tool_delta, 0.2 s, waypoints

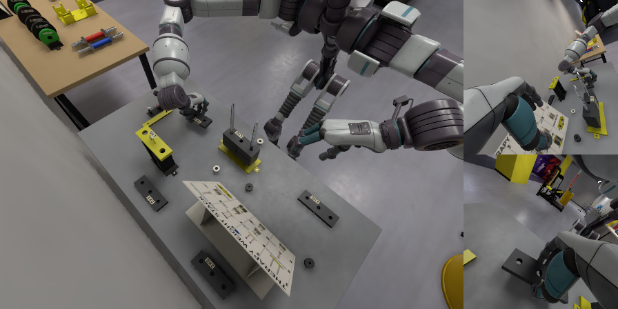R -151 810 687, 1 100 1, 59 -1 81, 50, tips 22 22 153, 31 92 154, 6 92 154. L 237 498 300, -30 95 4, 95 30 -11, 66, tips 21 -15 153, 30 -101 155, 5 -101 154. Base. Camera 881, 3 87 50, 100 -3 0

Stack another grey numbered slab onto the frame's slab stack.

R487519461500500527485t503537490i499476494m500486496 L501501499500500500501t500500500i500500500m500500500 B500500500
